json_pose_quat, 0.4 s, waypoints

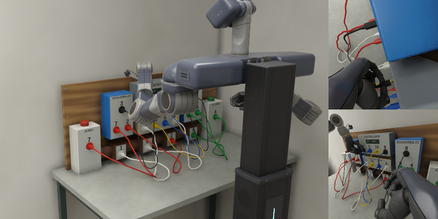R 447 -391 265, -9 73 -68, 92 32 23, 13, tips 17 27 106, 17 67 107, 6 43 74, -10 40 66, -22 39 60. L 670 -17 269, 44 -68 -59, 21 -56 80, 1, tips 17 -35 106, 19 -56 109, 7 -46 62, -10 -44 55, -23 -42 50. Base. Camera -967 940 769, 81 -52 -26, -54 -84 1
{"right": {"position": [0.447, -0.391, 0.265], "rotation": [0.254, -0.494, -0.771, -0.310], "gripper": 0.013, "thumb": [0.017, 0.027, 0.106], "index": [0.017, 0.067, 0.107], "middle": [0.006, 0.043, 0.074], "ring": [-0.010, 0.040, 0.066], "little": [-0.022, 0.039, 0.060]}, "left": {"position": [0.670, -0.017, 0.269], "rotation": [0.427, 0.869, 0.197, 0.155], "gripper": 0.001, "thumb": [0.017, -0.035, 0.106], "index": [0.019, -0.056, 0.109], "middle": [0.007, -0.046, 0.062], "ring": [-0.010, -0.044, 0.055], "little": [-0.023, -0.042, 0.050]}, "base": [0.000, 0.000, 0.000]}

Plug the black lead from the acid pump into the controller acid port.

{"right": {"thumb": [0.017, 0.028, 0.106], "middle": [0.006, 0.043, 0.075], "ring": [-0.010, 0.040, 0.065], "little": [-0.021, 0.040, 0.060]}, "left": {"position": [0.677, -0.016, 0.269], "rotation": [0.428, 0.869, 0.196, 0.156], "gripper": 0.000, "thumb": [0.021, -0.057, 0.092], "index": [0.023, -0.035, 0.093], "middle": [0.007, -0.045, 0.062], "little": [-0.022, -0.043, 0.050]}}
